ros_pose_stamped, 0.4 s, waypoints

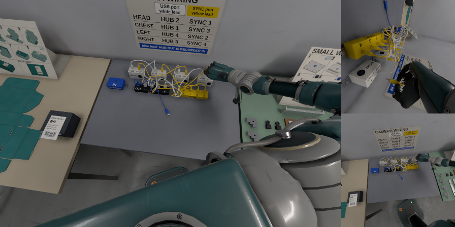R 539 -387 146, 84 -26 -47, 31 95 3, 1, tips 18 35 107, 19 56 108, 7 45 63, -10 43 56, -22 42 50. Base. Head -18 65. Camera 109 -25 742, 39 -13 -91, -31 -95 0
pose: {position: {x: 0.5388, y: -0.3866, z: 0.1460}, orientation: {x: 0.144, y: 0.847, z: -0.068, w: 0.508}}
gripper: {position: 0.0006}
thumb: {thumb_x: 0.0179, thumb_y: 0.0352, thumb_z: 0.1065}
index: {index_x: 0.0194, index_y: 0.0564, index_z: 0.1084}
middle: {middle_x: 0.0065, middle_y: 0.0451, middle_z: 0.0626}
ring: {ring_x: -0.0100, ring_y: 0.0434, ring_z: 0.0555}
little: {little_x: -0.0218, little_y: 0.0417, little_z: 0.0503}
base: {forward: 0.0000, left: 0.0000, turn_left: 0.000}
head: {pan: -0.316, tilt: 1.142}

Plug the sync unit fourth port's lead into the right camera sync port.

pose: {position: {x: 0.5609, y: -0.4003, z: 0.1151}, orientation: {x: 0.145, y: 0.846, z: -0.069, w: 0.508}}
thumb: {thumb_x: 0.0189, thumb_y: 0.0432, thumb_z: 0.1025}
index: {index_x: 0.0205, index_y: 0.0483, index_z: 0.1042}
middle: {middle_x: 0.0066, middle_y: 0.0452, middle_z: 0.0626}
ring: {ring_x: -0.0102, ring_y: 0.0437, ring_z: 0.0553}
little: {little_x: -0.0214, little_y: 0.0417, little_z: 0.0503}
